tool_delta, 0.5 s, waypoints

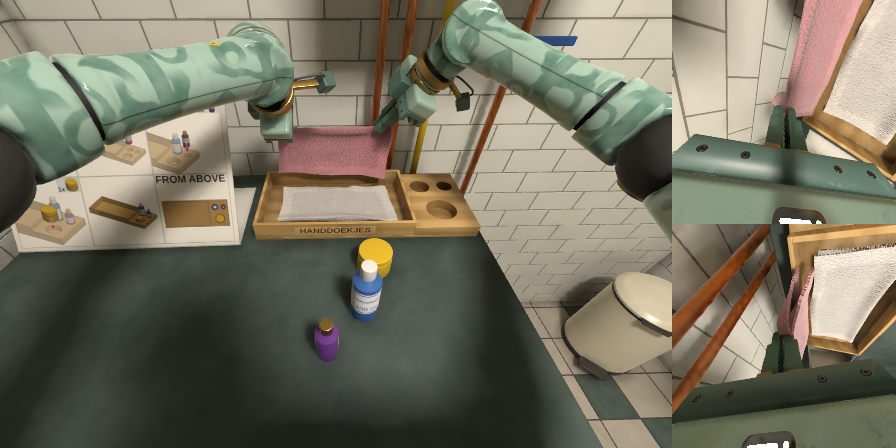R 92 242 555, -49 79 35, 3 42 -91, 4. L -98 239 536, 0 70 71, 1 71 -70, 4. Base. Camera 407, 0 69 73, 100 0 0

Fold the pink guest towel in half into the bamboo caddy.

R499500500500500500496 L498499499500499500502 B500500500
